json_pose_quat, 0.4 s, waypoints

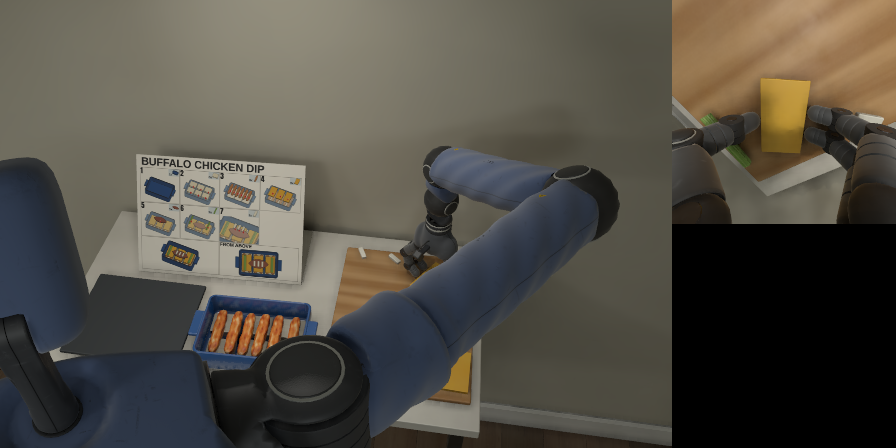R 705 -694 25, 1 0 -100, 87 50 1, 57, tips 0 -42 166, 15 38 167, -15 38 167. Camera -334 -163 1332, 69 -19 -70, -28 -96 -2
{"arm": {"position": [0.705, -0.694, 0.025], "rotation": [0.003, 0.502, 0.865, 0.003], "gripper": 0.057, "thumb": [0.000, -0.042, 0.166], "index": [0.015, 0.038, 0.167], "middle": [-0.015, 0.038, 0.167]}}

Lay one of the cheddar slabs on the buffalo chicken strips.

{"arm": {"position": [0.706, -0.693, 0.014], "rotation": [0.010, 0.502, 0.864, 0.015], "gripper": 0.048, "thumb": [0.000, -0.039, 0.164], "index": [0.015, 0.031, 0.160], "middle": [-0.015, 0.034, 0.161]}}
